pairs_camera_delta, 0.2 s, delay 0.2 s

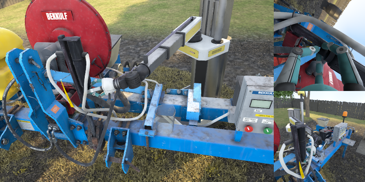R -249 -1 1076, -94 22 27, -33 -78 -53, 16, tips 0 -8 142, 17 6 146, -19 9 147. Camera 925, -9 -81 -58

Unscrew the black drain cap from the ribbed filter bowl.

position x=+0 y=-1 z=+2 rotation rx=-1.8 ry=-17.1 rz=-12.5 grip=+14 thumb thumb_x=+0 thumb_y=-13 thumb_z=+2 index index_x=+6 index_y=+5 index_z=+0 middle middle_x=-7 middle_y=+5 middle_z=-1
